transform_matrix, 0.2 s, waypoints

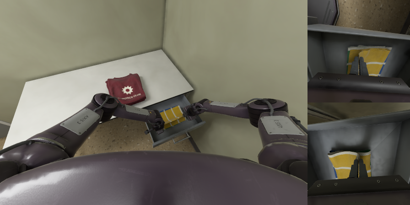R 510 -268 750, 24 10 -97, -88 -39 -26, 3. L 406 -33 749, 26 -3 -96, 88 42 22, 3. Base. Head 0 57. Camera 126 -2 1566, 54 0 -84, 0 -100 0
right matrix: 0.408 -0.882 0.235 0.510 -0.913 -0.395 0.103 -0.268 0.002 -0.257 -0.966 0.750; gripper: 0.003
left matrix: -0.396 0.880 0.261 0.406 0.908 0.418 -0.031 -0.033 -0.136 0.225 -0.965 0.749; gripper: 0.003
base: 0.000 0.000 0.000
head: 0.001 1.001

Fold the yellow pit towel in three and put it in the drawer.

right matrix: 0.408 -0.889 0.210 0.501 -0.913 -0.398 0.089 -0.273 0.005 -0.228 -0.974 0.738; gripper: 0.005
left matrix: -0.401 0.886 0.233 0.397 0.906 0.421 -0.043 -0.037 -0.136 0.194 -0.971 0.738; gripper: 0.004
